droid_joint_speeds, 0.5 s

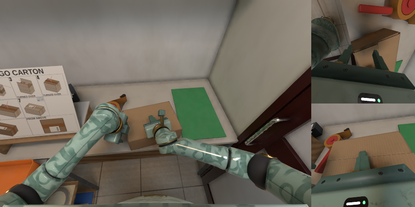R joints 34 17 -77 90 -8 -59 -89, 481 21 118, 82 32 -48, 36 -93 0, 0. L joints 17 22 -37 116 62 -124 -18, 387 143 142, 27 -4 -96, 93 -25 27, 60. Torso joints 475. Base. Head 0 50. Camera 103 -1 688, 64 0 -77, 0 -100 0

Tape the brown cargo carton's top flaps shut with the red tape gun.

[0.00, 0.00, 0.00, 0.00, 0.00, 0.00, 0.00, 1.00, -0.53, 0.06, 0.30, 0.24, -0.67, 0.62, 0.74, 0.46, -0.001, 0.000, 0.000, 0.000, 0.00, 0.00]
